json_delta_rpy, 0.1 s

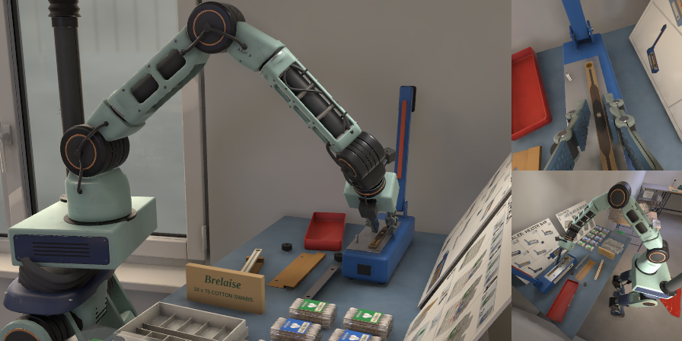R 629 121 91, 22 70 -68, 95 -31 0, 24. Base. Camera 512 -1081 463, -13 97 -20, 99 13 -1

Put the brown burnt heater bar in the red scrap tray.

{"arm": {"grip": 0.05}}
